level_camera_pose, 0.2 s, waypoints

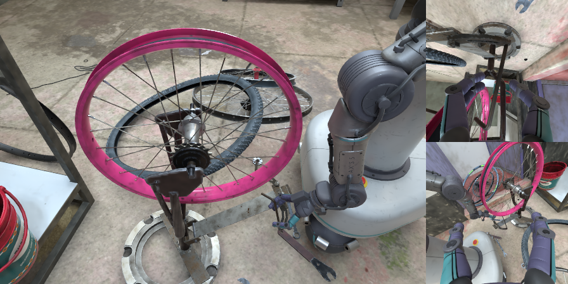R 160 203 667, -30 47 -83, -87 22 44, 83, tips 0 -50 96, 8 49 97, -8 49 97. L 136 595 331, -71 71 4, -6 1 -100, 31, tips 0 22 95, 8 -21 96, -8 -21 97. Camera 877, -1 73 69, 100 1 0
R540551417470547417413522544083t500500500i500500500m500500500 L534649333429571504494501400031t500500500i500500500m500500500

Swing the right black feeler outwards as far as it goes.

Lt500500501i500499499m500499500
